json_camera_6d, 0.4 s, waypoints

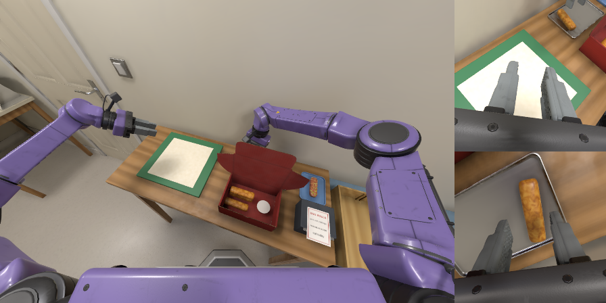R 120 14 717, -11 72 69, -81 -46 36, 47. L -295 -87 600, 77 14 62, 34 73 -59, 30. Base. Head 0 52. Camera 665, 0 -62 -78
{"right": {"position": [0.120, 0.014, 0.717], "rotation": [-0.572, 0.520, -0.635, -0.814, -0.460, 0.356], "gripper": 0.047}, "left": {"position": [-0.295, -0.087, 0.600], "rotation": [0.536, -0.665, -0.521, 0.339, 0.734, -0.588], "gripper": 0.030}, "base": [0.000, 0.000, 0.000], "head": [0.000, 0.901]}

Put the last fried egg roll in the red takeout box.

{"right": {"position": [0.118, 0.057, 0.765], "rotation": [-0.561, 0.525, -0.641, -0.822, -0.442, 0.357], "gripper": 0.041}, "left": {"position": [-0.295, -0.088, 0.600], "rotation": [0.536, -0.665, -0.520, 0.339, 0.734, -0.588], "gripper": 0.030}, "base": [0.000, 0.000, 0.000], "head": [0.000, 0.901]}
